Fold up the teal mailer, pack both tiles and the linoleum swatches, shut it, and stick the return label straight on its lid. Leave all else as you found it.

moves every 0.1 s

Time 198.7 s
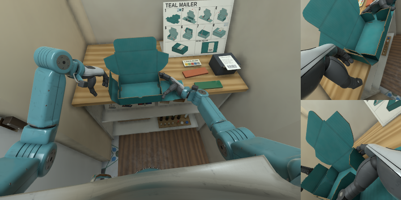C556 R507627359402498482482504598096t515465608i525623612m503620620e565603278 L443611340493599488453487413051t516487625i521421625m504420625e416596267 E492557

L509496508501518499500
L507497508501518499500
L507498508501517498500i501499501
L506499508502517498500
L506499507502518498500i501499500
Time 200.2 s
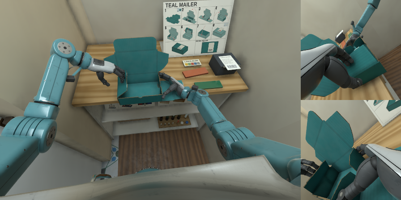C556 R507627359402498482482504598096t515465608i524623613m503620620e565603278 L457613352517598504404517479051t516487625i521421625m504420625e417585280 E492557

L518519504500501500500e501499501
L515524503e504503500
L509527502
Rm501497503 L505527501
Ri501499501m502497503 L503526501499500502500
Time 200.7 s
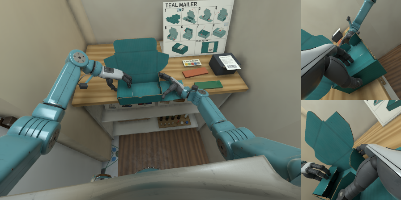C556 R507627359402498482482504598096t515465608i524623613m503620621e565603278 L463625352517598504404517479052t516487625i521419625m504419625e420586280 E492557

Ri501498501m504497503 L503524502499500504500
Ri501498502m504497503 L502515502
Ri501498502m503496503
Ri501498502m500494503 L499502501
Rm498491502
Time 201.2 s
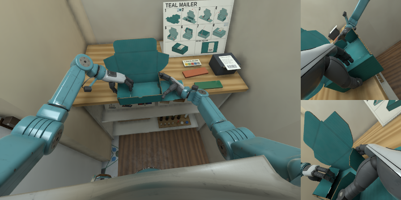C556 R507627359402498482482504598096t515465608i526622614m507619623e565603278 L463630352514599503403514479053t516487625i521419625m504419625e421587280 E492557

hold
Rm498497500 Lm500501501
Rm497497500
Rm497496501
Rm498494502
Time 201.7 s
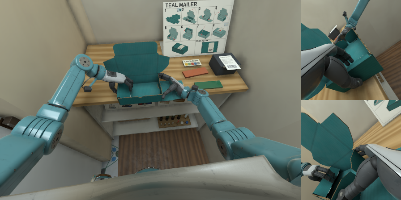C556 R507627359402498482482504598096t515465608i526620615m503617623e565603278 L463630352514599503403514479053t516487625i521419625m504419626e421587280 E492557

Lm500501500
Rm501494502 Lt500495499i500505500
Rm502494502 L498502501m500501499
L497502501t499500500i500505500
L497502501t500495500m500503499
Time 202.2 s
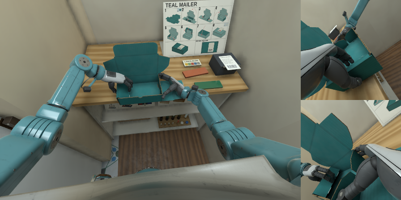C556 R507627359402498482482504598096t515465608i526620615m504616624e565603278 L463630352514599503403514479049t515485624i522423625m504420625e421587280 E492557

L497502501t501483498i499510499m500507499
L496502501t500488498i499506499m500504499
L496502501i499507499m500505500
L497502502t500491499i500507499m500505500
L497501502t500491499i500508499
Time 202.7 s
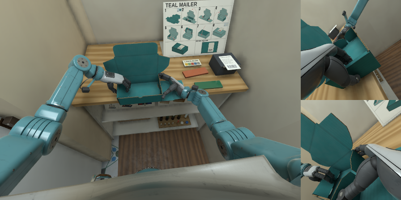C556 R507627359402498482482504598096t515465608i526620615m505615624e565603278 L461631352514599503403514479032t516475624i521429625m504427625e420587280 E492557

L497501502t500490499i500508499m500505499
L497502501t500489498i500508499m500505499
L497502501t499488497i500509498m500506499
L497502501t499488497i500509498m500506499
L497501502t499488497i500510498m500506499
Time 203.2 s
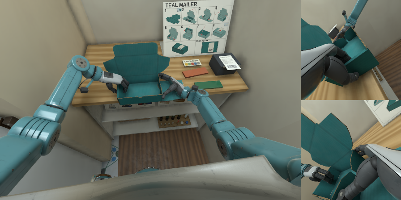C556 R507627359402498482482504598096t515465608i526620615m505616624e565603278 L459631352514599503403514479020t516469623i521435624m504433624e420587279 E492557

L497501502t500488497i500510498
L496502501t500487496i499511497m500506499
L495502501t500485495i499513496m500508498
L494503501t500484495i499514496
Li500515495m501509497
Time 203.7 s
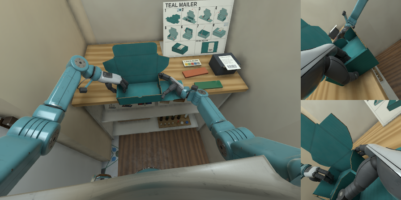C556 R506627359402498482482504598096t516466608i526620615m504616624e565603278 L458631352514599504403515479018t516467623i521435625m504433625e419587279 E492557

Lt500483495
Lt500483494i499517494m501510496
Lt500482493
L496503501
Lt500480492i499518493m500511496
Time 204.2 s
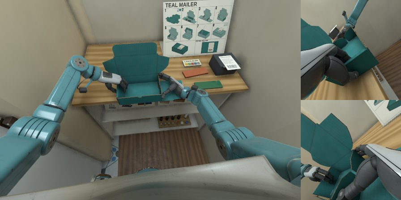C556 R506627359402498482482504598096t516466608i526620615m504616624e565603278 L458631352514599504403515479017t516466623i521435625m505433625e419587279 E492557

hold
Lt500479492i499520493m500512496
Lt500478491
hold
Lt500476490i499521492m500512495
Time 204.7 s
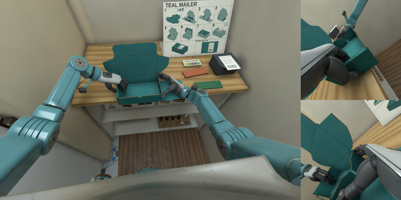C556 R506627359402498482482504598096t516466608i526620615m504616624e565603278 L458631352514599504403515479014t516465623i521438624m504435624e419587280 E492557

hold
Lt501474489i499520492m500512496
Lt501474488i498519492
Lt501475488
Li498518492m501509497
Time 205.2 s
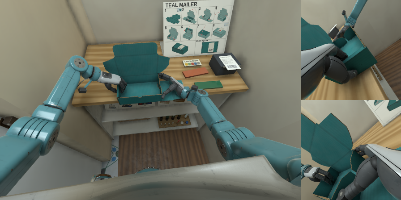C556 R506627359402498482482504598096t515466608i526620615m505616624e565603278 L457632352514599503403514479004t515461622i519443623m504441623e419587279 E492557

Lt502474488
L499502502500500498500t502479491i501515494m501508497
L498504502501500494500t502484494i503512496m500506498
L497506501502500490500t501489496i503509497m500504498
L497509501502499489500t500492498i502506498m500504499
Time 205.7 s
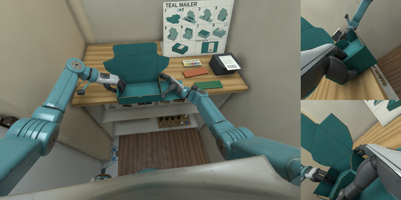C556 R506627359402498482482504598096t516466608i526620615m504616624e565603278 L457632352524597506405524480005t515461622i521443624m505440624e419587279 E492557

L497511500502499489500t499494499i500505499m500504499
L497512500502500488500t499496499
L498513499502500488500t499497499
L498513500502500489500t500498500i500506498
L498513499502500491500i500505498
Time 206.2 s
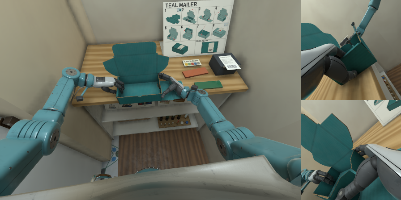C556 R506627359402498482482504598096t517466609i526620615m504617623e565603279 L457634353543590510412544481007t514463623i521441624m504440624e419588279 E492557

Rm501497501 L498512499501500494500t501497500i500504499m500504498
Rm501495501 L498511499t503493498m500501500
Rm500493502
Rm500491502 L498510499499500500500t502494498
hold
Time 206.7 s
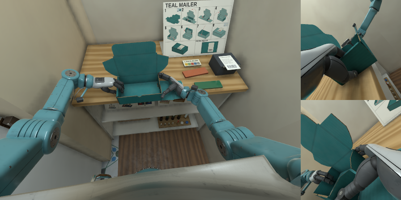C556 R506626359402497482482503598096t517467609i526620615m504617623e565603279 L457634353545589511413546482009t514463623i521439625m504440625e420587279 E492557

hold
Rm500498501 L499510498
Rt499501500m500499500
Rt500499500m500501500
Rt500499499i500501499m500501499
Rt500498499i500503498m500501499
Ri500503497m500502498
Ri500505496m500504497
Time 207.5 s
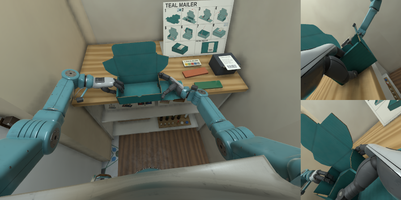C556 R506627359402498481481503598096t517465608i526623614m504620621e565603279 L457634353545589511413546481009t514463623i521439625m504440625e420587279 E492557

Rt499499499i498508493m500504494
Ri496506495m500514488
Rt499499499m500508490
Ri497501499m500505493
Lt501496499i499505499
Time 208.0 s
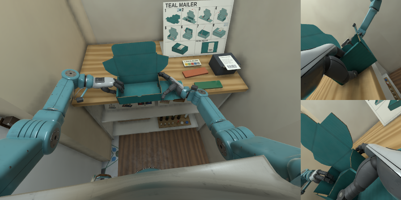C556 R506627359402498481481503598096t515464607i522630607m504630609e565603279 L457634353545589511413547481009t514463623i521439625m504440625e420587279 E492557

R500506497501500505500 L499509499t500499500i500502500m500501500
R500506497501501501500 L499507499t500501500i500499500m500499500
R500504498501502499500 L499505499i500499500m500498500
R500502499502502497500 L500503499500500500500t500502500i500499500m500498500
R500500499502502496500 L500501499t500503500i500499500m500498500
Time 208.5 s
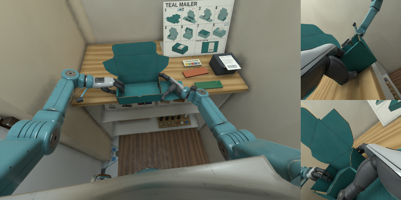C556 R506628358402505482482503598096t515464607i522630607m504631608e566604276 L457634352545589511413546482013t514465623i522435626m504438625e419588278 E492557

R501499500502502494500 L500499500500500500500t500507501i500496500m500494500
R511499502502501492500 L499495500499500503500t501516501i500489499m500489500
R522500503502500490500 L499491500498501506500t501517501i499484499m500487500
R525499500502500488500e528495496 L499489500497501508500i500490500
R522496495503500485500 L500487501497501509500i500497500
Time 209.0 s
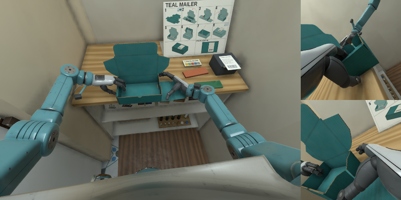C556 R513628358404522484484502599096t515464607i522630607m504631608e575603273 L456631352538592509410539481045t515482624i521421625m504424625e418588278 E492557

R518494492503500484500 L501480501497500513500
R515493490503500483500 L503473501496500516500
R514492490503500483500 L505468500496499517500i500501500
R514493489503500483500 L507469501496497516500
R513493488504500484500 L511479501497492512500
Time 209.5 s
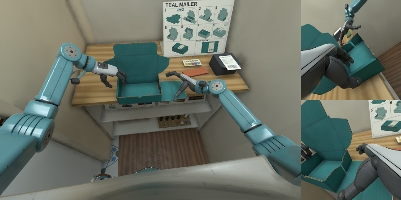C556 R522625353415551486485501599096t515464607i521630607m504631608e592598269 L457617353512599503403512478047t515484624i521422625m504423625e416583281 E492557

R512495487504499484500 L515490501498487508500
R511496486503499483500 L517498500499484505500
R510498484503499483500 L517500500500482503500
R509500482504499483500 L517501500500482503500e502507494
R507502481504499483500 L517502500500482503500e499503496
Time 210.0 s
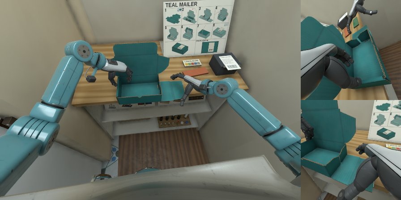C556 R528625346435575490484499599096t515464607i521630607m504631608e602593265 L465614353501600502413502451047t515484624i521422625m504423625e419586279 E492557

R506504480504499483500 L516502501500482502500e502503498
R506504479504499483500 L516505501500483502500e504503499
R507505479504500483500 L514514501500486502500e503503498
R506505479504500483500 L511525502500490502500e505506496
R505505479503499483500 L506534502500494501500e506509493
